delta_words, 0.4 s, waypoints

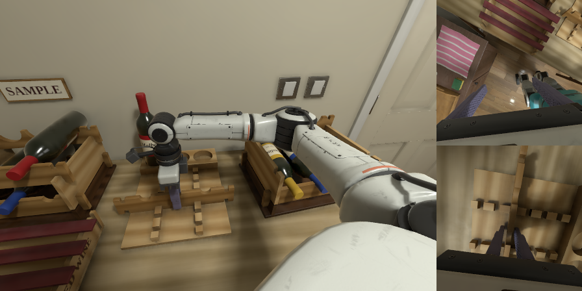R -129 470 383, 0 100 0, -15 0 99, 28. L -390 151 -110, 0 100 0, 73 0 68, 128. Base. Head -43 34. Camera 510, 0 56 83, 100 0 0

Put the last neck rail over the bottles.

R down 11 away 1 tipaway 0 B500500500
